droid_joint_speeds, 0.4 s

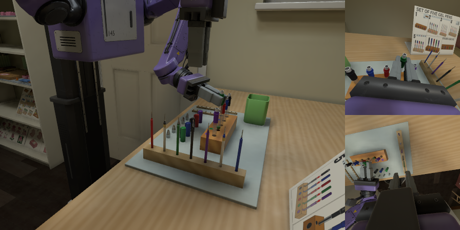R joints 130 53 55 103 -36 -101 74, 499 -262 272, 0 0 -100, -3 -100 0, 20. L joints 111 -14 41 104 -8 88 118, 523 -101 145, 92 -29 -25, -30 -95 0, 14. Torso joints 755. Base. Camera 630 -702 333, -36 86 -37, 92 39 2

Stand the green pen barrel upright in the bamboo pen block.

[0.00, 0.00, 0.00, 0.00, 0.00, 0.00, 0.00, 0.79, -0.02, 0.01, 0.01, -0.01, -0.01, 0.01, 0.00, 1.00, 0.001, 0.000, 0.000, 0.000]
